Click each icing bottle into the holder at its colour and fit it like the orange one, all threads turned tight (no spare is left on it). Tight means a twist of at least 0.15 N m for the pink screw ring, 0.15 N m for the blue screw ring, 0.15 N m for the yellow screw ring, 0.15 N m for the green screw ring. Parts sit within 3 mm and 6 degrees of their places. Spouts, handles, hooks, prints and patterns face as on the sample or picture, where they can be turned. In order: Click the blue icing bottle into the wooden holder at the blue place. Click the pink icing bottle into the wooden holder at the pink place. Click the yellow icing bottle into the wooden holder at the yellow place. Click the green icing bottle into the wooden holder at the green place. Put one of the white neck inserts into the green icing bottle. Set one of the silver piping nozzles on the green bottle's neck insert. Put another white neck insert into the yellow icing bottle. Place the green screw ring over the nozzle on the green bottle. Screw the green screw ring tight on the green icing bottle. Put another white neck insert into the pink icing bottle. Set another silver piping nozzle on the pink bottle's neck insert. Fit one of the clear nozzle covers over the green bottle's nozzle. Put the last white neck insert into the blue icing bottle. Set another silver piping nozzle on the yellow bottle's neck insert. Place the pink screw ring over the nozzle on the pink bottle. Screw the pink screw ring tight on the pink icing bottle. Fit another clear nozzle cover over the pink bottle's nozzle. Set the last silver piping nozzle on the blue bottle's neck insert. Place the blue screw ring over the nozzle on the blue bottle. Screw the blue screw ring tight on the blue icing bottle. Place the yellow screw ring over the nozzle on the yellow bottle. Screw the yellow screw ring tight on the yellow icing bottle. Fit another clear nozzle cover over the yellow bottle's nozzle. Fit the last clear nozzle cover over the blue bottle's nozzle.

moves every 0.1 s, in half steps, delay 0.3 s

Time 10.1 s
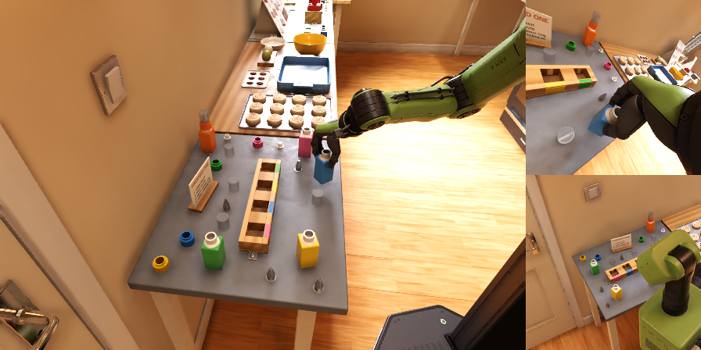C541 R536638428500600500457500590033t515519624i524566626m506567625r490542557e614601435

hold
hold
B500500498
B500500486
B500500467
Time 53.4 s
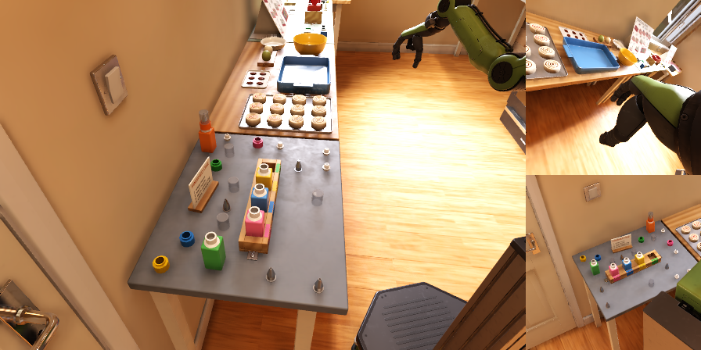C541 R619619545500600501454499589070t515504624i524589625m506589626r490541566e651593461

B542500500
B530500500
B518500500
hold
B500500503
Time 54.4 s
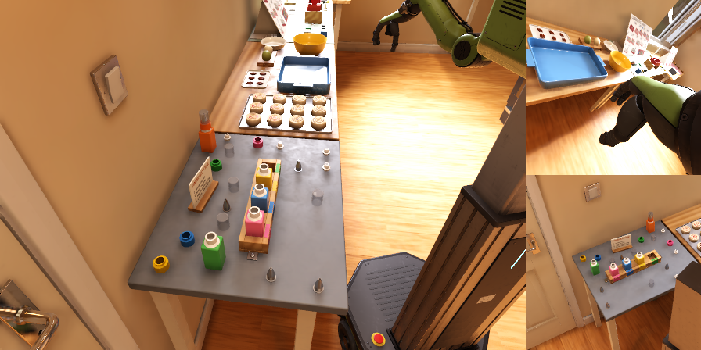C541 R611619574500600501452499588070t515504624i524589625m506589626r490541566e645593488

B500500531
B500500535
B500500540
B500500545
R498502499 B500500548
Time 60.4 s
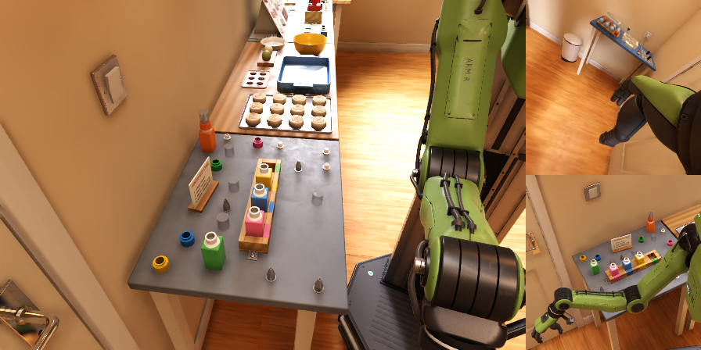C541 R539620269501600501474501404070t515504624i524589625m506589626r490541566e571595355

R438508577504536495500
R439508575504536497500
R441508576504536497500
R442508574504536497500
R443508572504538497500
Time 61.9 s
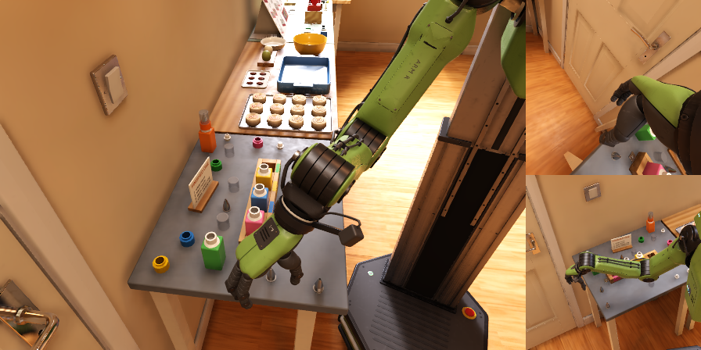C541 R494626327510599501404510475070t515504624i524589625m506589626r490541566e543604396

R454506562503536504500
R454508564502536505500
R454508564502536505500
R452510563502536505500
R451514565501536507500
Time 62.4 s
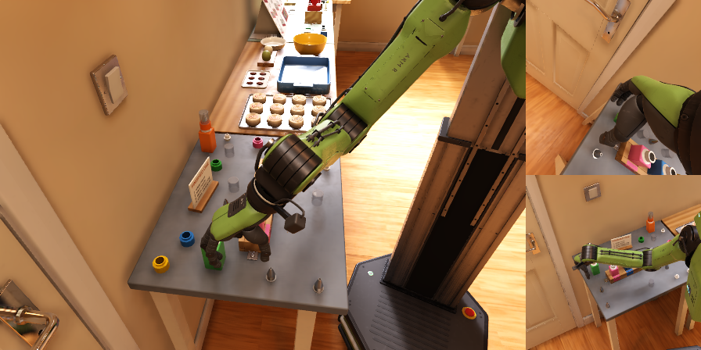C541 R481628344508600500401508509070t515504624i524589625m506589626r490541566e535600406

R453518566503534508500
R464522552502522505500
R477524533500510504500
R490520517
R497512505
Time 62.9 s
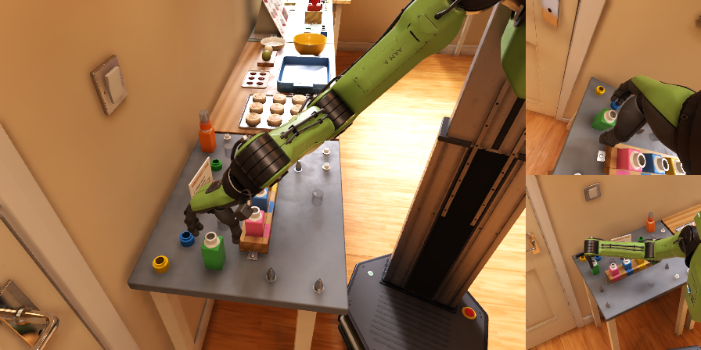C541 R469632359502600499408502538070t515504624i524589625m506589626r490541566e531597412

R500504500500498500500
hold
hold
hold
hold
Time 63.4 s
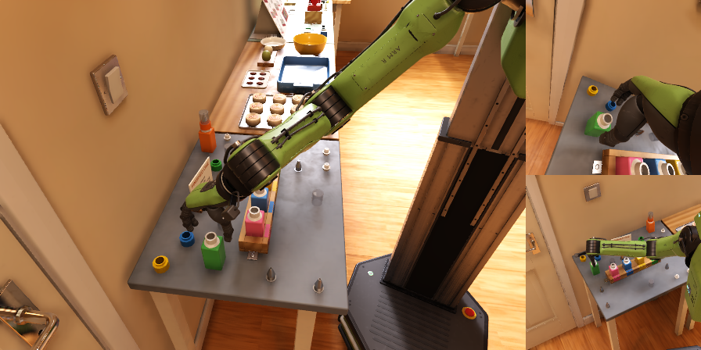C541 R466636364500600500409500542070t515504624i524589625m506589626r490541566e531597415

R500510500500494500500t500506500i500494500m500495499
R500524500500490500500
R500536500500486500500t500506500i500494500m500495500
R500542500500486500500t500505500i500495500m500495500
R500538500500486500500t500505500i500495500m500495500
R500532500500488500500t500504500i500495500m500495500
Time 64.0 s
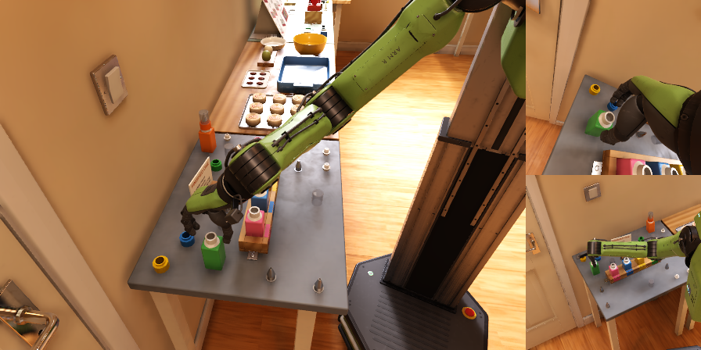C541 R466641364500600500407500536059t515510624i524583625m506584625r490541566e532598416

R500520500t500504500i500495500m500495500
R500510500t500504500i500495500m500495500
R501504498499498502500t500504500i500495500m500495500
Rt500504500i500495500m500495500
R500500500500500500500t500504500i500495500m500496500
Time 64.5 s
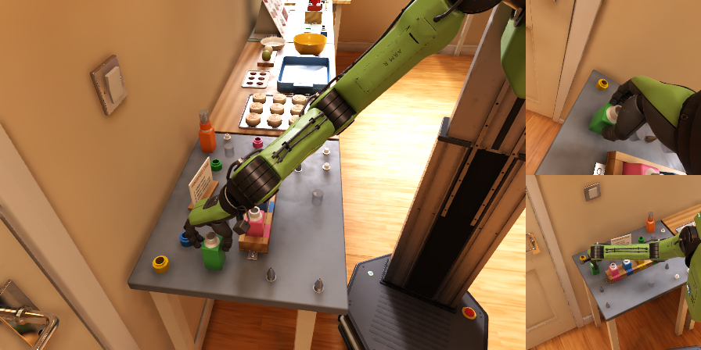C541 R466647364500600500404500528046t515516624i524576625m506577625r490541566e534599417

Rt500499500i500495500m500499500
Rt500505499i500498499m500498499
Rt501520496i499493498m500492497r500500498
Rt503532491i498487496m499486495r500500497
Rt503535489i498484496m499484495r500500497
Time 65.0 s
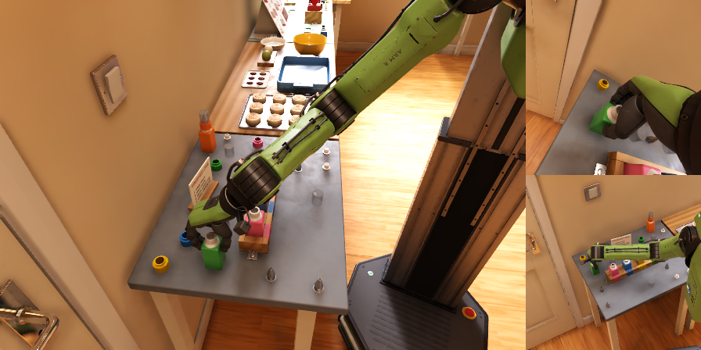C541 R466648364500600500404500528038t515518624i524570625m506572625r490541566e534599418

Ri498482495m499483494r500500497
Rm500483494r500500497
Rt503534488r500500497
Rr500500497
R500496500
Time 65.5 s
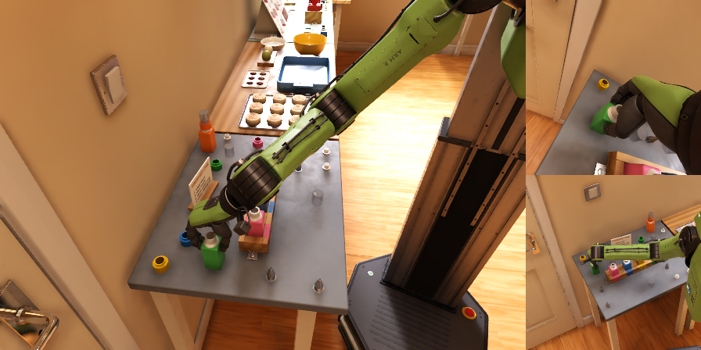C541 R466648364500600500404500528033t515522624i523569625m506570625r490541561e534599418

R500490500500504500500r500501497
R500478500500508500500
R501458498500512500500
R501436498502516501500r500501499
R501416498502522501500
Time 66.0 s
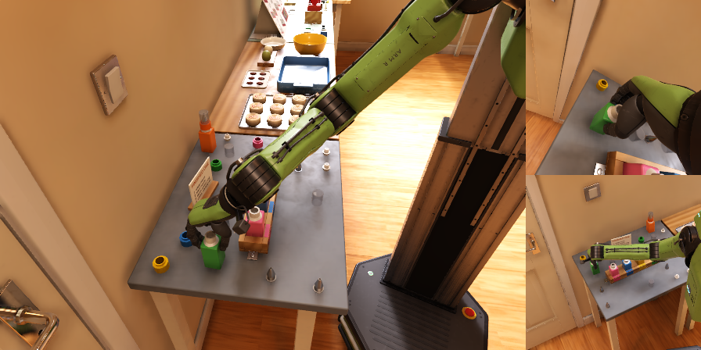C541 R466646364500600500405500531033t515522624i523569625m506570625r490542557e534599417

R500408500500526500500
R500414500500524500500
R501428503500518500500
R501450503500512500500
R502470501500508500500
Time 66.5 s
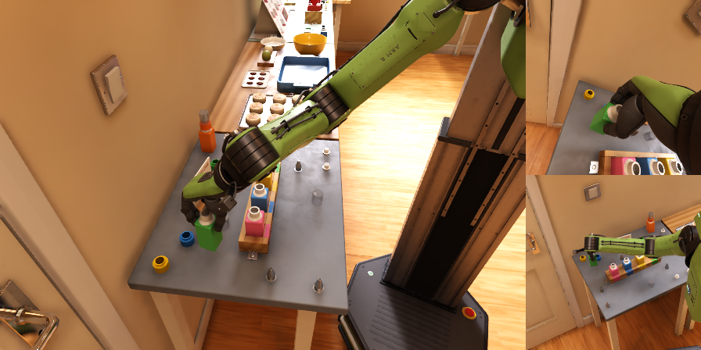C541 R466627364500600500412500547033t515522624i523569625m506570625r490543556e529595414

R500486500
hold
hold
hold
B500500498
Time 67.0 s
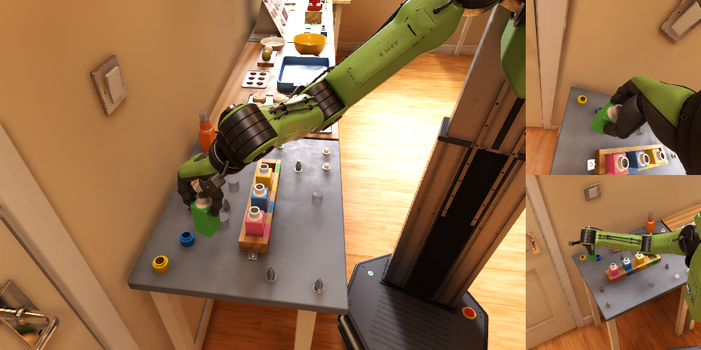C541 R465618364500600500416500554033t515522624i523569625m506570625r490543556e525591411

B500500489
B500500476
R501498503 B500500463
B500500453
B500500443
R500500500500502500500 B500500435
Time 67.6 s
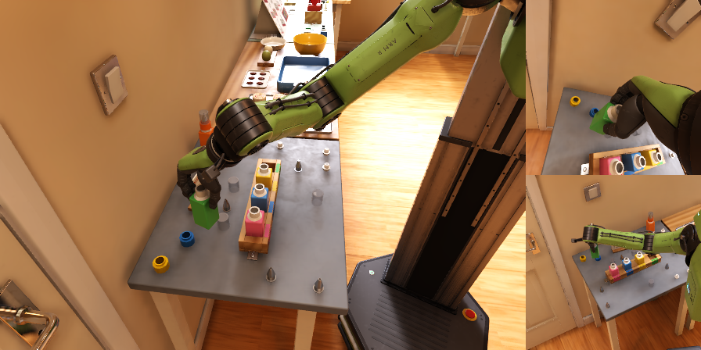C541 R463618375500600500420500559033t515522624i523569625m506570625r490543556e526591418

B500500429
R502498501 B500500425
B500500423
R502498501 B500500422
B500500425
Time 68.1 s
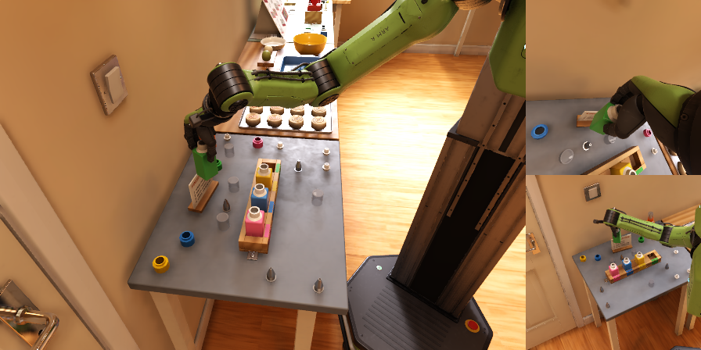C541 R460618412500600500435500576033t515522624i523569625m506570625r490543556e530591438

B500500429
B500500435
B500500443
B500500454
B500500464
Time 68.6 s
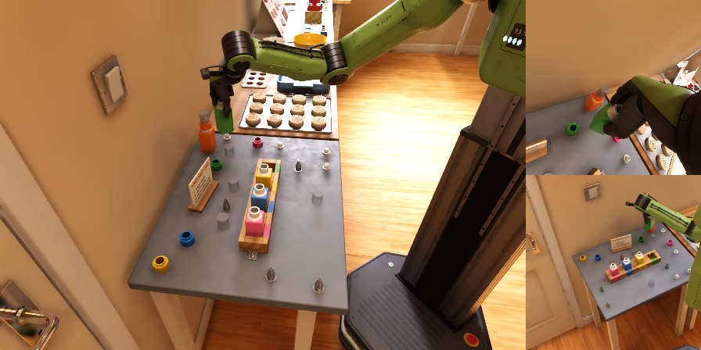C541 R469618461500600500458500591033t515522624i523569625m506570625r490543556e542591465

R499498497 B500500476
B500500488
R500498496500498500500
hold
hold
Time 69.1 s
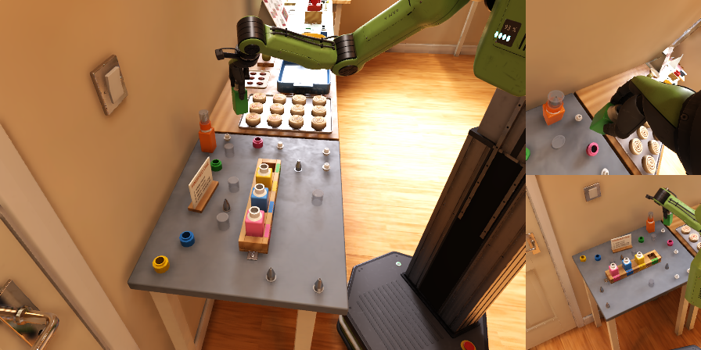C541 R478618484500600500472500596033t515522624i523569625m506570625r490543556e554591480

hold
hold
R504500491500496500500
R507504481501488498500
R515508465502478496500
R520510454501470498500
